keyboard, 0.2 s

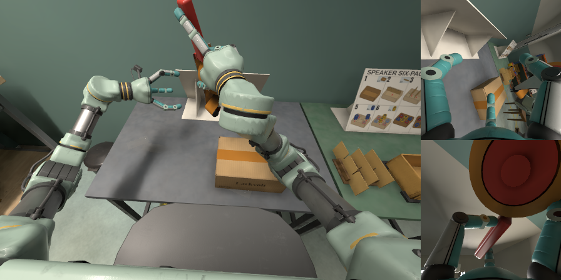R 0 171 439, -24 -3 97, -94 24 -23, 121, tips 0 5 129, 82 52 138, -92 48 135. L -138 363 548, 88 25 41, 23 -97 10, 112, tips 0 64 147, 55 -32 146, -55 -32 147. Base. Head 3 50. Camera 637, 0 77 64, 100 0 0

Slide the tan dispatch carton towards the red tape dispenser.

R> x2 L> x1 B 21 -36 5.5
